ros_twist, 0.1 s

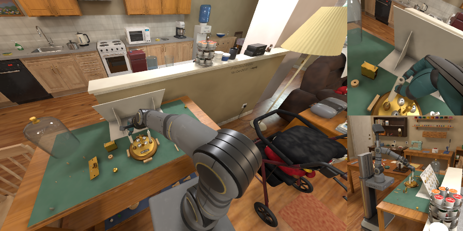R 449 201 190, -2 41 -91, 100 6 0, 2, tips 13 30 104, 14 52 105, 6 37 54. Base. Camera 16 129 659, 68 -27 -68, -37 -93 0

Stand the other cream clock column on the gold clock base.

twist: {linear: {x: -0.001, y: -0.004, z: -0.096}, angular: {x: 0.00, y: 0.00, z: 0.00}}
gripper: {position: 0.000}
thumb: {thumb_x: 0.000, thumb_y: 0.000, thumb_z: 0.000}
index: {index_x: 0.000, index_y: 0.000, index_z: 0.000}
middle: {middle_x: 0.000, middle_y: 0.000, middle_z: 0.000}
cmd_vel: {linear: {x: 0.000, y: 0.000}, angular: {z: 0.00}}
